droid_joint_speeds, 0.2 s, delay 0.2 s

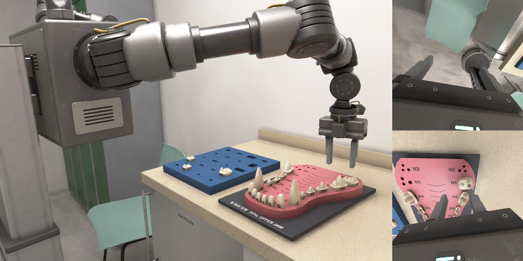R joints 102 45 -122 68 -71 16 -76, 585 -486 102, 0 0 -100, 17 -99 0, 49. L joints -23 130 19 118 -63 27 140, 414 457 268, 0 0 -100, 0 -100 0, 110. Torso joints 812. Base. Camera -233 -853 400, 62 75 -23, 76 -65 -5

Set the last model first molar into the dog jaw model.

[0.12, 0.03, 0.07, 0.75, -0.01, -0.14, 0.02, 0.53, 0.01, 0.00, 0.00, 0.00, 0.00, 0.01, 0.00, 0.00, -0.003, 0.000, 0.000, 0.00]
